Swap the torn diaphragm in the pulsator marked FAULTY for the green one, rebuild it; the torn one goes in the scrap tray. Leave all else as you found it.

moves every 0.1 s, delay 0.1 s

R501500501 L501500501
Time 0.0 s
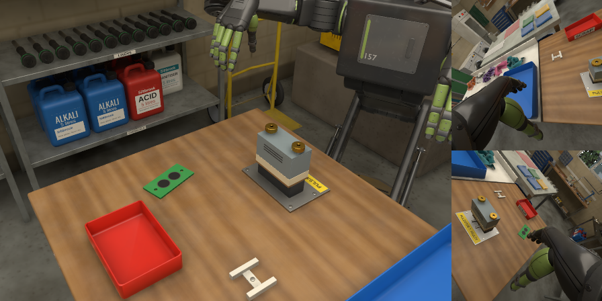C537 R506601480500600501449501414096t515488623i521606624m504606625r487607622l472604602e494592561 L588594404500600500551500586096t515512623i521394624m504394625r487393622l472396602e665587432

B503501498
B512505494
R500501499 L500501499 B524509489
B536513483
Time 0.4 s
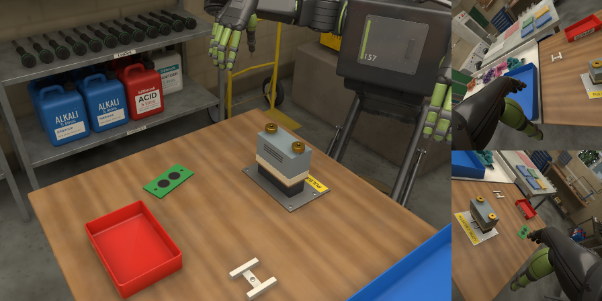C537 R505600478500600500447500415096t515488623i521606624m504606625r487607622l472604602e494592558 L585593401500600499553501585096t515512623i521394624m504394625r487393622l472396602e662587426

B545516479
B551519476
B554520474
B556520473
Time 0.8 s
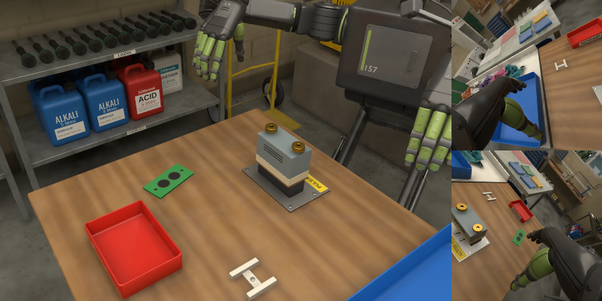C537 R495601463500600501441501419096t515488623i521606624m504606625r487607622l472604602e490592545 L569594380500600500559500581096t515512623i521394624m504394625r487393622l472396602e649587401

B554519474
B549517476
B542515480
B532512484
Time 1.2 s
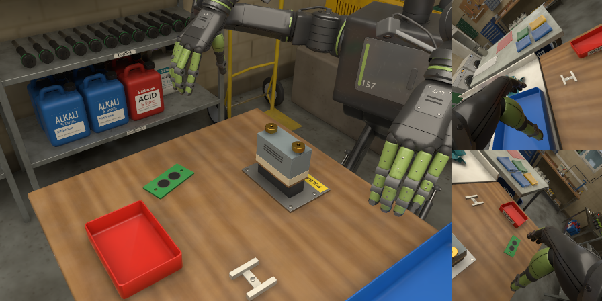C537 R484601449500600501435501424096t515488623i521606624m504606625r487607622l472604602e485592532 L552594362500600500565500576096t515512623i521394624m504394625r487393622l472396602e633587377

B521508489
B510504495
hold
hold
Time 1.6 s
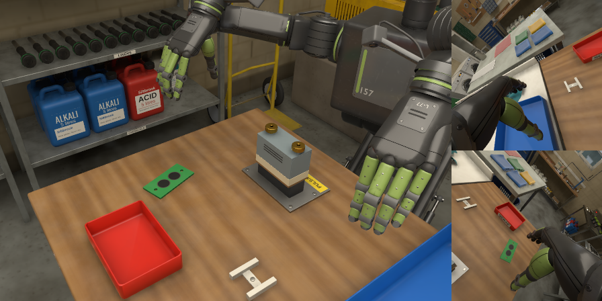C537 R481601446500600501434501425096t515488623i521606624m504606625r487607622l472604602e484592529 L548594357500600500566500575096t515512623i521394624m504394625r487393622l472396602e629586371

hold
hold
hold
R501500501 L501500501
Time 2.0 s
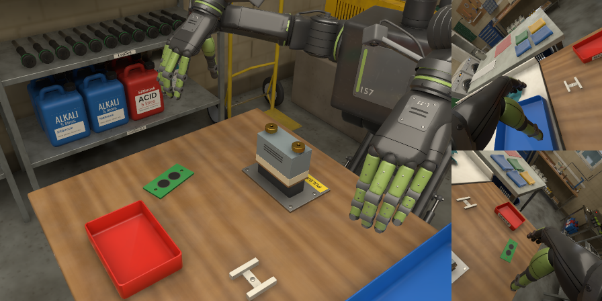C537 R481601447500600501434501425096t515488623i521606624m504606625r487607622l472604602e484592529 L548594357500600500566500575096t515512623i521394624m504394625r487393622l472396602e629587371

Ri501500500m501500500r500484501l500495502
Ri502500500r500456492l502471507
Rm502500500r502438465l506442491 L501500500
Ri502500500r503452448l507441463
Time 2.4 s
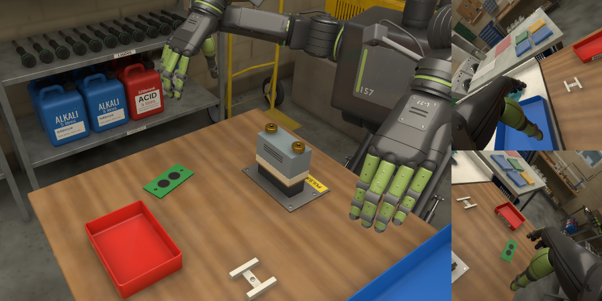C537 R481601447500600501434501425096t515488623i523605624m505606625r488562612l474573608e484592529 L548594358500600500566500575096t515512623i521394624m504394625r487393622l472396602e629586371

Rr503477457l505466455
Rr501496479l501493468
Rl500501487
Rr500501496l500500494
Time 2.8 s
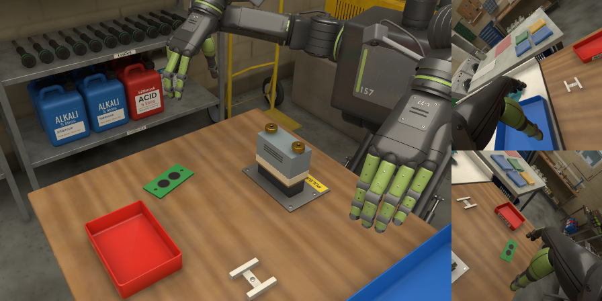C537 R481601447500600501434501425096t515488623i524605624m506606625r490540570l478539563e484592529 L548594357500600500566500575096t515512623i521394624m504394625r487393622l472396602e629586371

hold
Rr500500498 Li501500500r500516501l500505502
Rr500500499 Li502500500m501500500r500543492l502529507
Lm502500500r502562465l506558491
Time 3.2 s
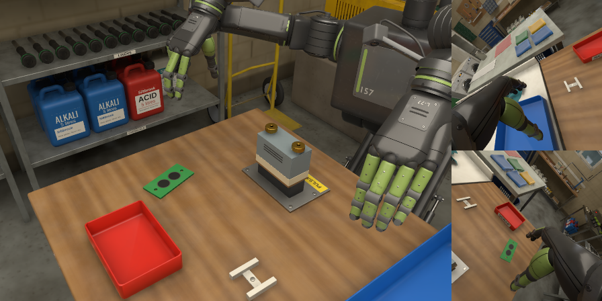C537 R481601447500600501434501425096t515488623i524605624m506606625r490540567l478539559e484592529 L548594357500600500566500575096t515512623i522395624m504394625r487412622l472405606e629586371

Li502500500r503549448l507559463
Lr503523457l505534455
Lr501504479l501508466
Ll500500489
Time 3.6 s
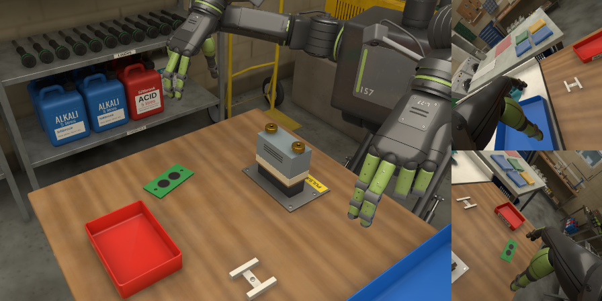C537 R481601447500600501434501425096t515488623i524605624m506606625r490540566l478539559e484592529 L548594357500600500566500575096t515512623i524395624m506394625r490460570l478462565e629586371

Lt500497501i500504501m500504500r500500496l500499495
L499500506500503500500t500488501i500515501m500512500
L497500514500507500500m500512500
L495501523500512500500t500487500i500511500m500512500
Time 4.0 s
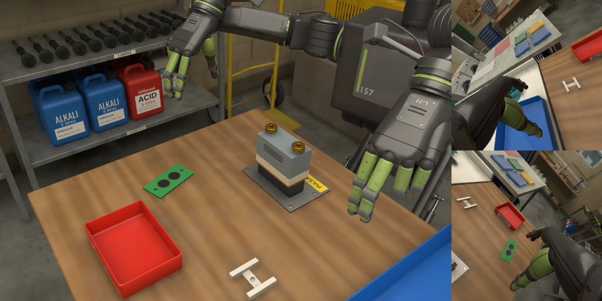C537 R481601447500600501434501425096t515488623i524605624m506606625r490540566l478539559e484592529 L547594360500600500570500572082t515502625i524408626m506404625r490460567l478461560e629587371

L494501530500517500500t500489500i500511500m500512500
L493501533500519501500t500487500i500512500m500512500
L492502534500519501500t500487500i500510500m500512500
L492503534501518500500t500495500i500499500m500501500r500500499
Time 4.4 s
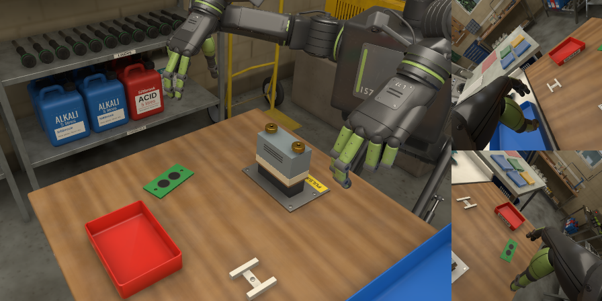C537 R481601447500600501434501425096t515488623i524605624m506606625r490540566l478539559e484592529 L544594374500600499586501550054t515488624i524420626m506418625r490460567l478461560e627589371

L492503534501518500500i500502500m500502500
L493504534500519500500t500499500m500502500
L493504533500519500500t500492499i499507499m500507499r500499498l501500498
L492505533500519500500t500499500i500501500m500501500r500499500l501500500
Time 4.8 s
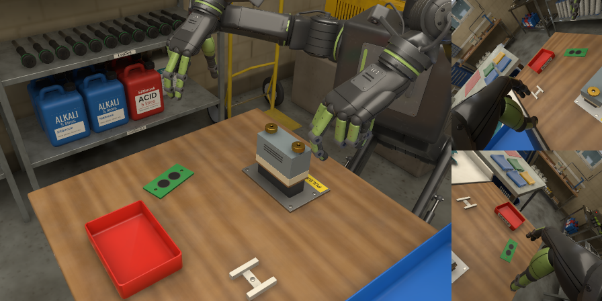C537 R481601447500600501434501425096t515488623i524605624m506606625r490540566l478539559e484592529 L540596389500600499597500524048t515485624i524423625m506421625r490460565l479461560e623591371

L492506533501519500500t500492499i500504499m500504499r500500499l500500499e489502503
L492506534501518500500t500502500i500499500m501500500r500500501l500500501e489504503
L493507533500518501500i500499500
L493510533500519501500m500499501
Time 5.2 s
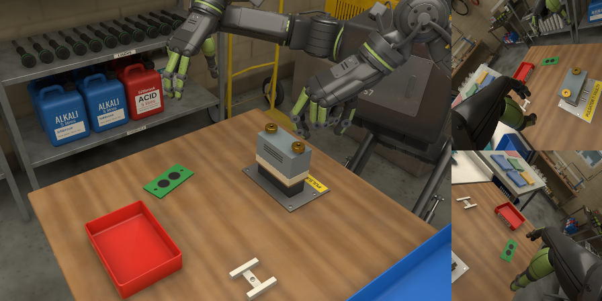C537 R481601447500600501434501425096t515488623i524605624m506606625r490540566l478539559e484592529 L537598404500600500600500496044t515482624i523424625m507423625r490460565l479460560e617593373

L493511531500519500500
L493514530501519500500
L494517529501518500500
L495522525500515500500
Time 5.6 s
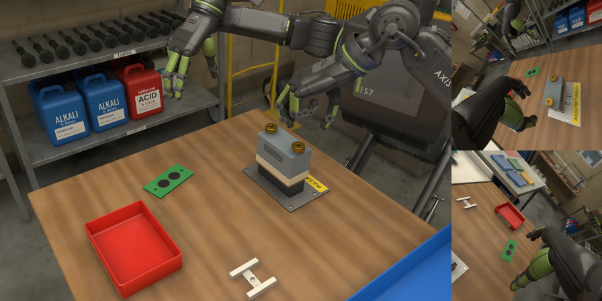C537 R481601447500600501434501425096t515488623i524605624m506606625r490540566l478539559e484592529 L534604417500600500594500467046t515484624i524423625m506423626r490460566l479460560e610598375

L496526519500512500500
L498524511500507500500
L500518504
L501510500
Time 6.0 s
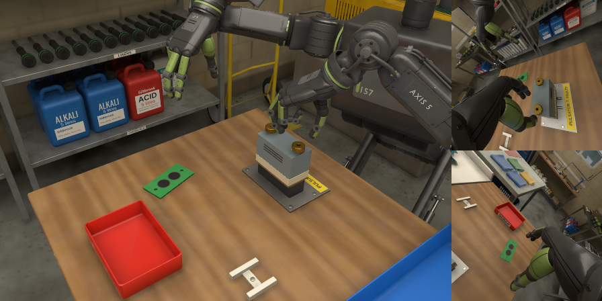C537 R481601447500600501434501425096t515488623i524605624m506606625r490540566l478539559e484592529 L532614422500600500590500457046t515484624i524423625m506423626r490460566l479460560e608604376

L501504500
L501501500
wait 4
L502500500
hold
hold
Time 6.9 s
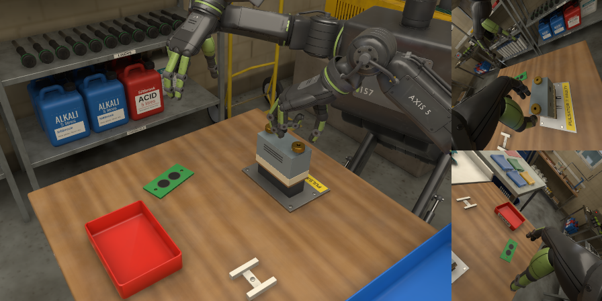C537 R481601447500600501434501425096t515488623i524605624m506606625r490540566l478539559e484592529 L533615422500600500590500457046t515484624i524423625m506423626r490460566l479460560e609605376

L501501501
hold
Lt500496500i500503500m500504499
L502506500t500495500i500505500m500506499
L504513501m500505500
L505516501t500496500i500505500m500504500
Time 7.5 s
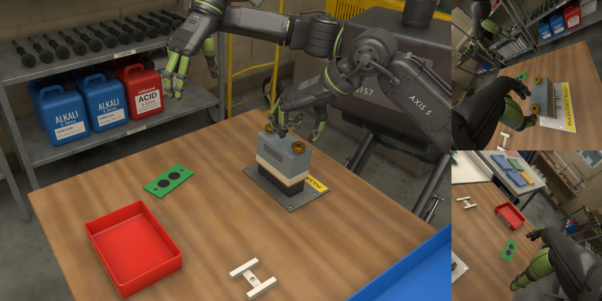C537 R481601447500600501434501425096t515488623i524605624m506606625r490540566l478539559e484592529 L533616422500600500590500457039t515480624i524427625m506427625r490460566l479460560e610607375

L505514501500500499500t500497500i500504500m500504500
L503509500t500497500i500504500m500505500
Lt500497500i500505500m500504500
L501501500t500497500m500504500
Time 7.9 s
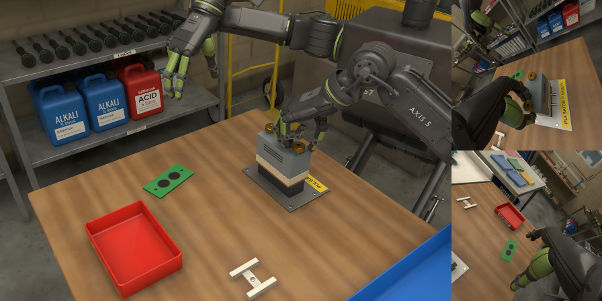C537 R481601447500600501434501425096t515488623i524605624m506606625r490540566l478539559e484592529 L534621423501600500590499457030t515477624i524431625m506432625r490460566l479460560e611609375

Lt500497500i500505500m500505500
Lt500496500i500505500m501500500
Li500505500m500499500
Lt500496500i500505500
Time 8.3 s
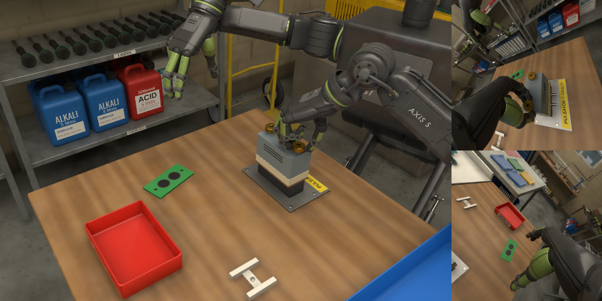C537 R481601447500600501434501425096t515488623i524605624m506606625r490540566l478539559e484592529 L534621423501600500590499457023t515473624i524437626m506434626r490460566l479460560e611609375

Lt500496500i500499500
Li500499500
Lt500493498i499506498m500504498l500500499
Lt501485496i498512497m500509497r500500497l500500497
Lt501485495
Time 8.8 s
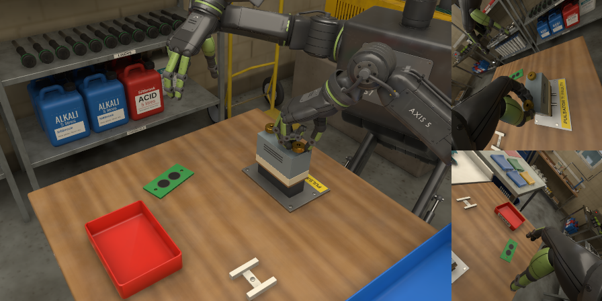C537 R481601447500600501434501425096t515488623i524605624m506606625r490540566l478539559e484592529 L534621423501600500590499457018t515470624i524439625m506434625r490460565l479460559e611609375

Lt502483494i498511496m500509497
L501500500t502482494r500500497l501499498
L501500500500493500500l501499498
L501500500500485500500r500500497l501499498
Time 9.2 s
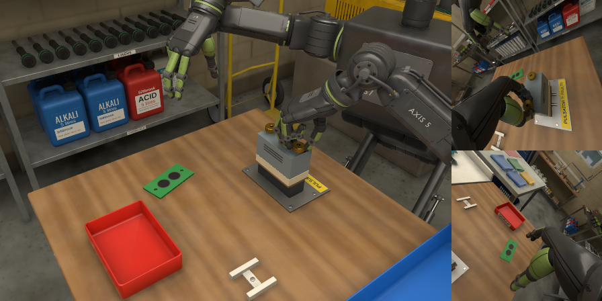C537 R481601447500600501434501425096t515488623i524605624m506606625r490540566l478539559e484592529 L534621423501600500592499460017t515469624i524440625m506435625r490460561l479460556e611609375

L501500500500478500500r500500497l500500498
L501500499500474500500
L501500499499471500500t503480493i498511497m499511496r499499497l500500498
L501500498499470500500t504478492i498512496m499513495l500499498e495483502
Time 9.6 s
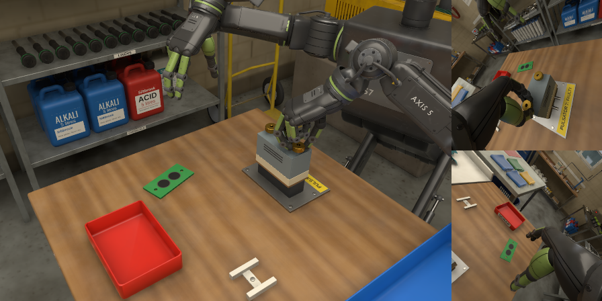C537 R481601447500600501434501425096t515488623i524605624m506606625r490540566l478539559e484592529 L534621424501600500600499496014t513467623i524442625m507434625r490460558l479459553e610605375

L501500497499470500500t505476491i498512496m499515494
L501500496499470499500t507476491m499516494r500499499l500499498
L501500496499470499500t509475490i497510496m499518493
L502499496499470500500t512475490m498519492r500499499e488476509
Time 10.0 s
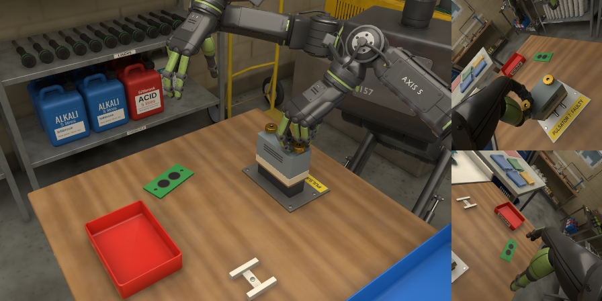C537 R481601447500600501434501425096t515488623i524605624m506606625r490540566l478539559e484592529 L534621424501600500592499538012t509467623i524446624m507433626r490458557l478458551e605599378

L503499496500469500500e492463510
L503500495500469499500t515475490i498507497m498521491r500499499e493455514
L504500496499472498500e493458516
L504500498499477499500t505477490i497512495m500518492e493465517
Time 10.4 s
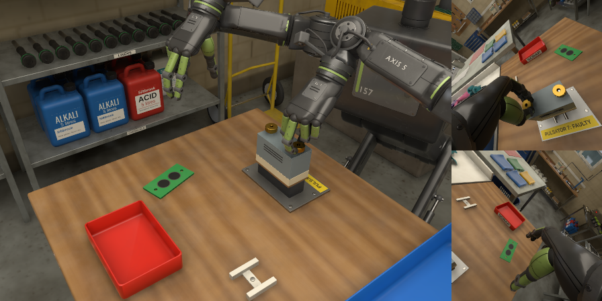C537 R481601447500600501434501425096t515488623i524605624m506606625r490540566l478539559e484592529 L533621423500600500568500573012t521465623i525442625m506435625r490458556l478458551e601582383

L504500500500486499500t499477491i495516494e497477511
hold
L504500500500499499500
hold
